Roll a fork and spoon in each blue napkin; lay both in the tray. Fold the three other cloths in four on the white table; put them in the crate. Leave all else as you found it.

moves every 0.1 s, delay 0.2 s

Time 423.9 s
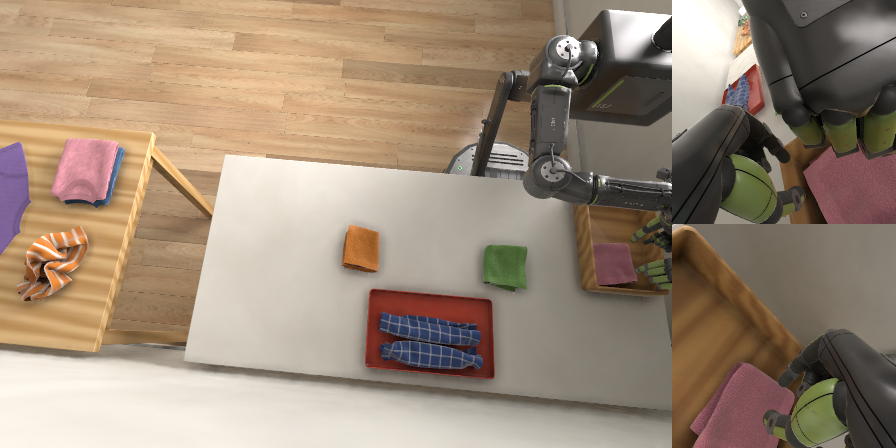C574 R707749308475594478597523488015t515526624i515568625m507544574r490540566l479539559e625710340 L705749286476597503596524488015t515474624i515432625m507457574r490459566l478461560e785724336

hold
L499499501
hold
R500499501
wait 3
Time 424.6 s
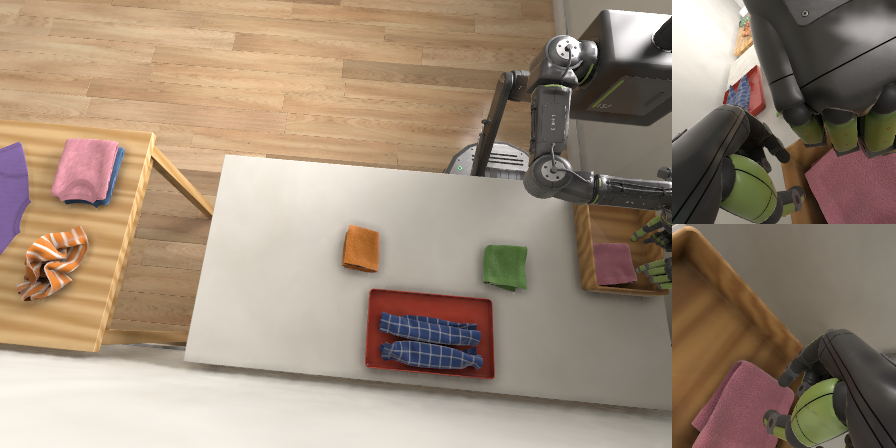C574 R707749308475594478597523488015t515526624i515568625m507544574r490540566l479539559e625710340 L704749286476597503596524488015t515474624i515432625m507457574r490459566l478461560e785724336

B500499500
B500495500
B501488500
B501480500
B501473500
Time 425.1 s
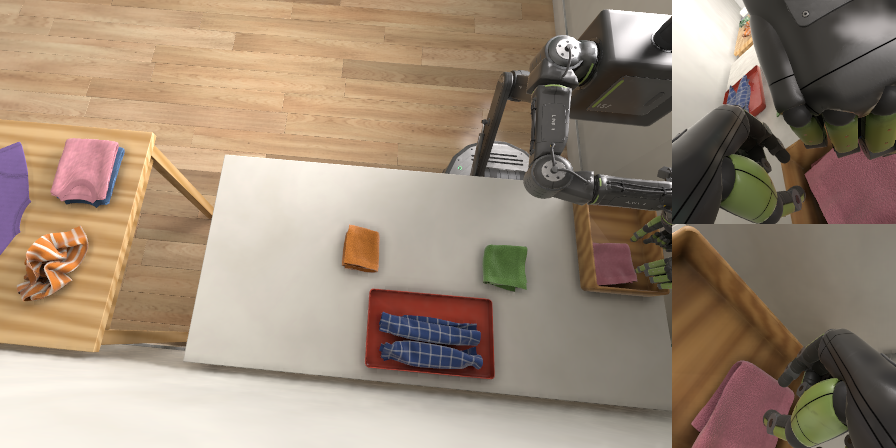C574 R707749308474594478596524488015t515526624i515568625m507544574r490540566l479539559e624710340 L704749286476597503596524488015t515474624i515432625m507457574r490459566l478461560e784724336

B502467500
L499498501500500500500 B503462500
B503457500
B502451500
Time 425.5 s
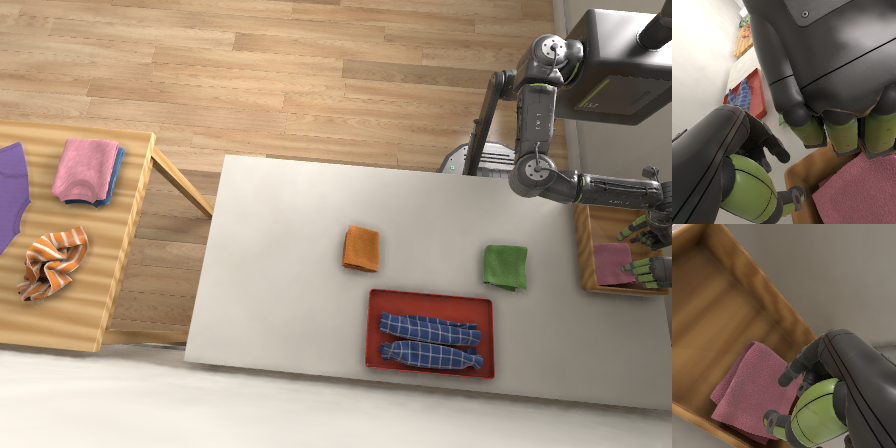C574 R696749309475594478597523488015t515526624i515568625m507544574r490540566l479539559e613710341 L693749287476597503596524488015t515474624i515432625m507457574r490459566l478461560e773724337

L499499502 B502446500
B503441500
B504437499
B504434499
